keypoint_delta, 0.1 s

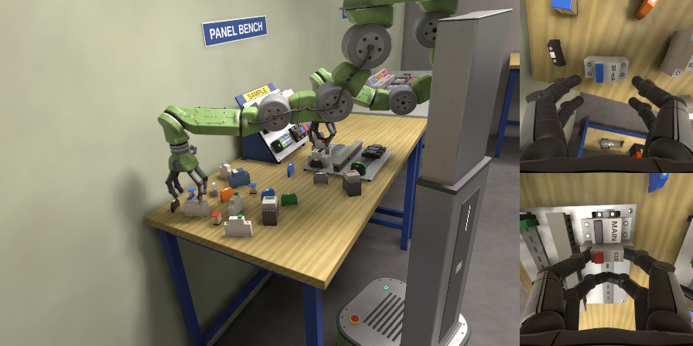R 213 506 1330, 0 100 0, -83 0 56, 37, tips 18 -25 145, 18 28 146, -18 5 139, -18 -4 139. L -291 514 995, 0 100 0, 95 0 -31, 72, tips 18 44 147, 18 -44 146, -18 -44 146, -18 44 146. Base. Camera 614, -4 42 90, 99 10 0

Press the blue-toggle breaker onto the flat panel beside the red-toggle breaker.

R499522499488499509512499492t500544474i500440457m500465472r500535473 L500500500504500499496500501t500500500i500500500m500500500r500500500
